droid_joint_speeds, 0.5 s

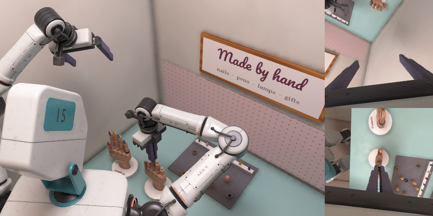R joints 122 49 -101 120 -65 92 16, 357 -187 1016, 0 0 -100, 80 -60 0, 6. L joints 151 2 -101 47 -60 97 -128, 494 15 1380, 56 -10 -82, -5 99 -15, 128. Torso joints 320. Base. Camera -338 -342 1930, 73 11 -68, 9 -99 -6

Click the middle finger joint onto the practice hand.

[-0.04, 0.01, -0.02, 0.02, -0.05, -0.04, 0.01, 1.00, -0.01, -0.01, 0.00, -0.02, 0.00, 0.00, -0.01, 0.00, -0.001, 0.000, 0.000, 0.000]
